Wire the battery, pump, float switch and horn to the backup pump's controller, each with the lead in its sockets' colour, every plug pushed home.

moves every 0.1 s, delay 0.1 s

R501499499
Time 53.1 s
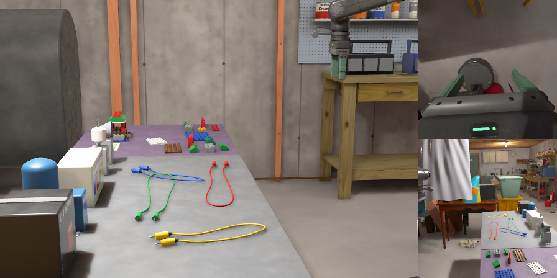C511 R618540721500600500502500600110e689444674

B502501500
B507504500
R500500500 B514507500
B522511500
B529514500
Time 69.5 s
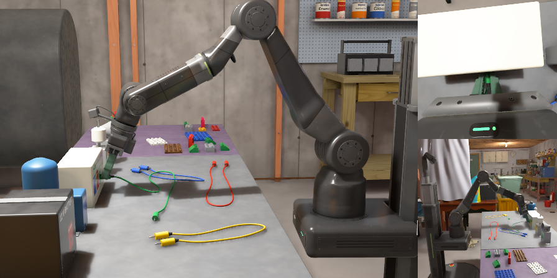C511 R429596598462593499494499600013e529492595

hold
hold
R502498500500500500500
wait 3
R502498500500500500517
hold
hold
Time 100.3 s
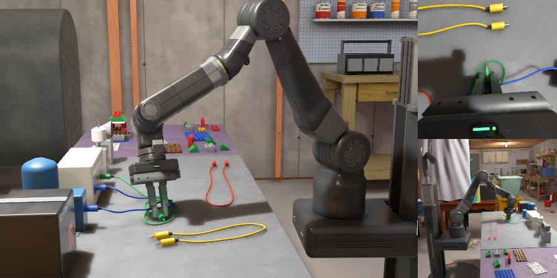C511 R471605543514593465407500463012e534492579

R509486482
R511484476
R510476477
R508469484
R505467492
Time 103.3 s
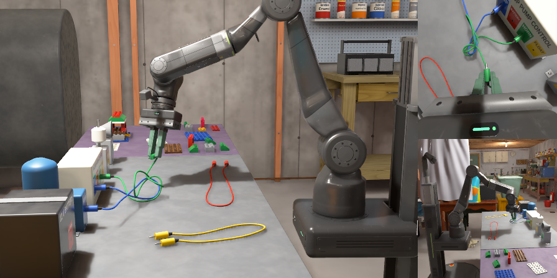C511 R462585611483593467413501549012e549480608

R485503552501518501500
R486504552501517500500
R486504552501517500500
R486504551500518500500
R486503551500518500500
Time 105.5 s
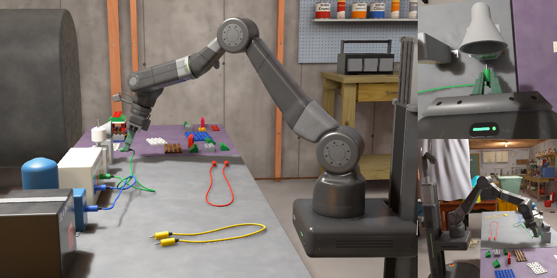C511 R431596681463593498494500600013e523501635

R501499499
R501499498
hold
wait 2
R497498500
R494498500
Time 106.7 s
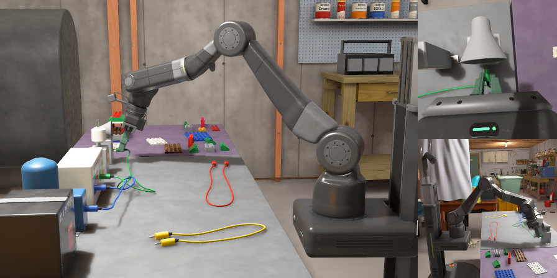C511 R427596681463593498494500600012e520504635

R491499498500500502500
R491499498500500503500
R491499498
R492498498
hold
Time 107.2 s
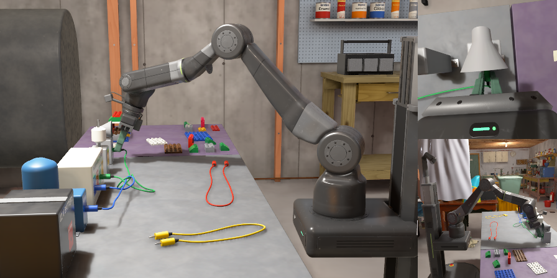C511 R425596681463593498494500600013e519506636

R493499498
hold
R495499498
R498499498500500502500
R502499498500500500500
hold
R502499498
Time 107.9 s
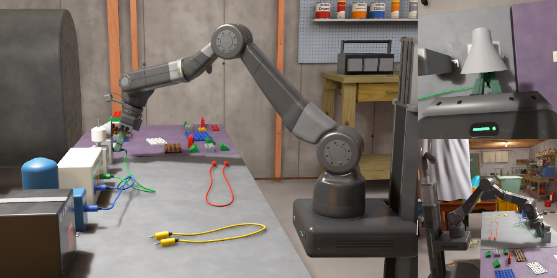C511 R424596681463593498494500600012e519506635

hold
hold
R502499498500499500517
hold
hold
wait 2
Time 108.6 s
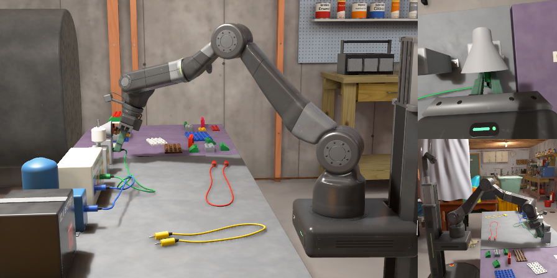C511 R425596681463593498494500600026e519505635

hold
R503495499
R508489499
R515484499500503500500
R522482499500508500500
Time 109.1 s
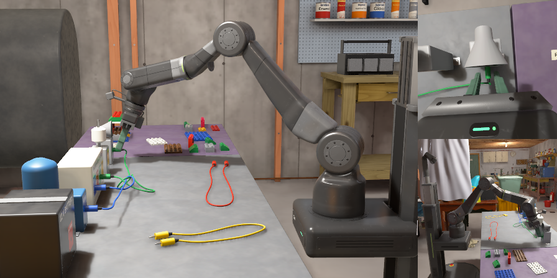C511 R427593681463593498494500600029e520504635

R527483498500513500500
R530487496500517500500
R532492495500519500500
R532494495500520500500
R532496495500520500500
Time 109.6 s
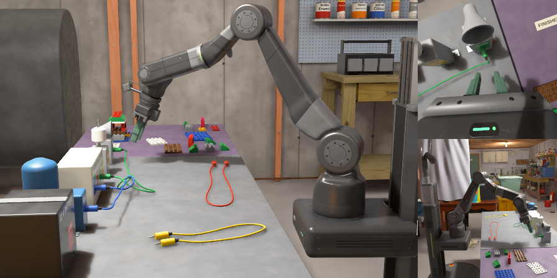C511 R442587679463593508522500598029e532493630

R533499494500520500500
R533500494500520499500
R533500494500519499500
R533500493500519500500
R533500493500520500500
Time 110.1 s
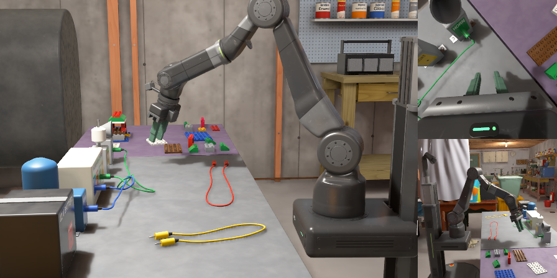C511 R459587676469593520555500583029e543484623

R533501494500520500500
R533501494500520500500
R534500493500520500500
R534500493500520500500
R533501493500520500500
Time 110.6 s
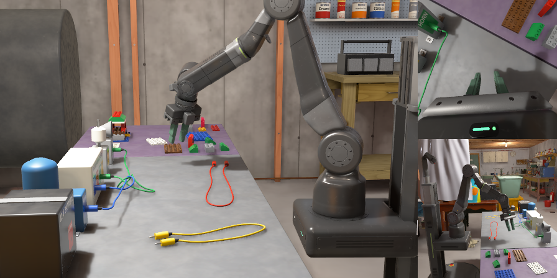C511 R476587673478593530582500558029e553479618

R533502493500520499500
R533503493500519499500
R533504493500519500500
R533506493500520500500
R533508493500520500500
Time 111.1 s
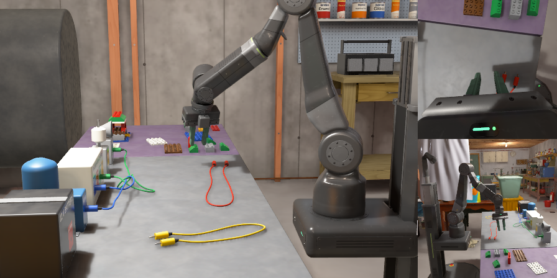C511 R494589669490593536597500525029e561476614

R528510494500518500500
R521509495500515500500
R513508497500510500500
R507505498
R503502499
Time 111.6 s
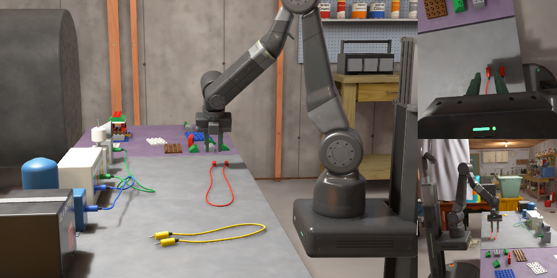C511 R505594666500593538600500499029e563475613

hold
hold
R501506500
R502512500
R502515500500501500500
R501515500
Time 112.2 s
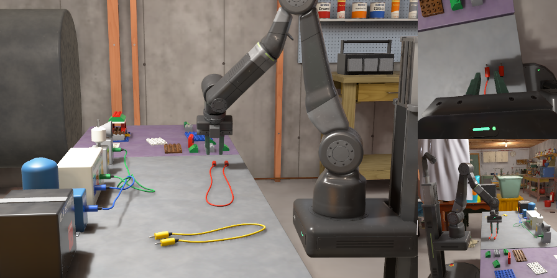C511 R506597666500593537600500499029e561476614

R501515500
R501514500
R501512500
R501508500
hold
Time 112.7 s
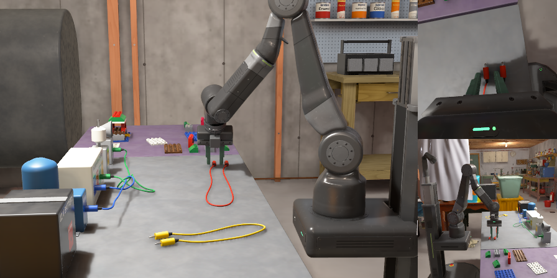C511 R506604667501593537600500498029e555478616

hold
hold
R500500500500500500470
hold
hold
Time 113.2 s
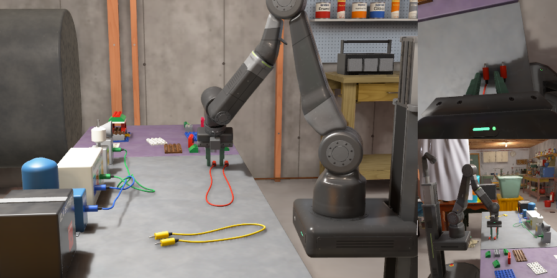C511 R506605667501593537600500498029e554479617

hold
hold
hold
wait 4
R500493498
R498485496500499500500
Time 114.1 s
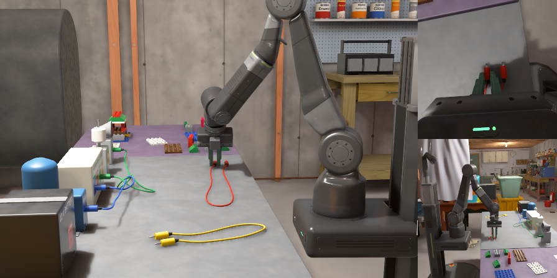C511 R506605667501593537600500498012e554479617

R494476492500495500500
R491471487500490500500
R485469479500485500500
R479470472500482500500
R475478466500480500500
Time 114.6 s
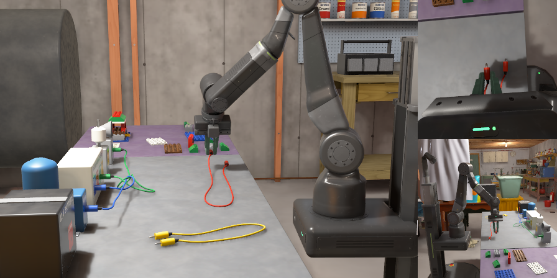C511 R502593661495593537599500512012e564475611

R472486463500480500500
R471493461499480500500
R471497460499480500500
R471499460500480500500
R471500460500481500500
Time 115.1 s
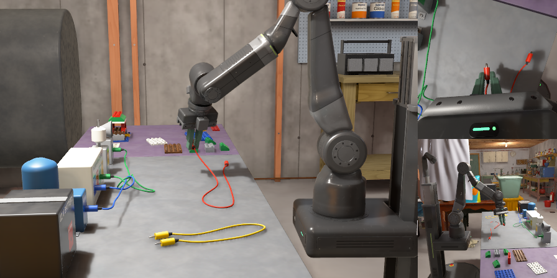C511 R487586642483593533588500547012e566474606

R471500459499481500500
R471499459499480500500
R471499460500480500500
R471499460500480501500
R471500459499480501500
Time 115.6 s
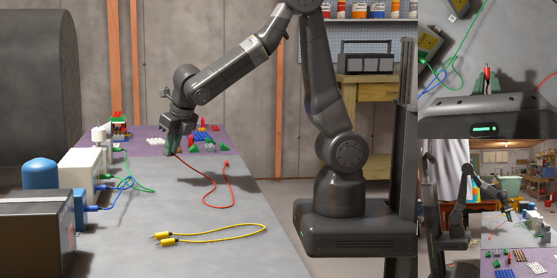C511 R470586620473593525566499575012e559476600

R472499459499480500500
R472500460500480500500
R471501461500480500500
R469505462499481500500
R469508465499481500500
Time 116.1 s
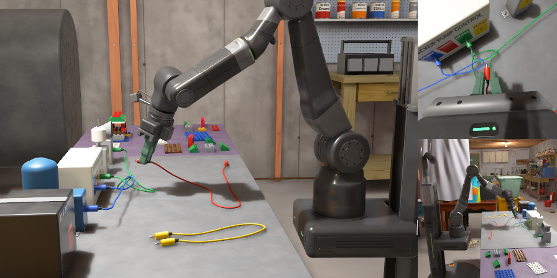C511 R454586598465593513534499594012e550480594

R471513473499480501500
R474516481500481501500
R480515490500484501500
R487512495500487500500
R494506499499493500500
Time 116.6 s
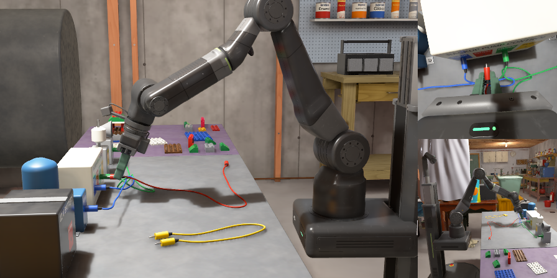C511 R439594585463593501500499600012e537487590

R498503500
hold
hold
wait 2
R497500501
R494500501500499501500
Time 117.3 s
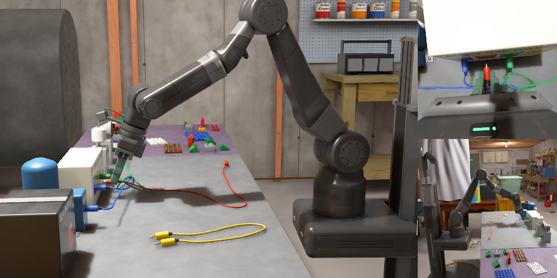C511 R437596585463593498494500600012e535488590

R493499500
R493499500
R493499500
R493499500
R493499500
